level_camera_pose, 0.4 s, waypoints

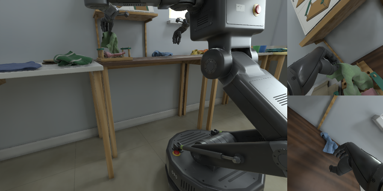R 292 -55 1285, -8 98 16, -41 -18 90, 37, tips 15 21 124, 21 73 125, 4 73 125, -13 74 122, -27 75 110. L -249 -132 1090, -25 81 53, 33 59 -74, 0, tips 16 -40 124, 21 -54 126, 4 -53 126, -13 -47 122, -27 -49 110. Base. Camera 848, -1 32 95, 100 3 0
R573486571492598516459482590037t500500500i500500500m500500500r500500500l500500500 L438467523475581553533559426000t500500500i500500500m500500500r500500500l500500500 B500500500

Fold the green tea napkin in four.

L438466522475581553533559426000t501479491i499513495m500507497
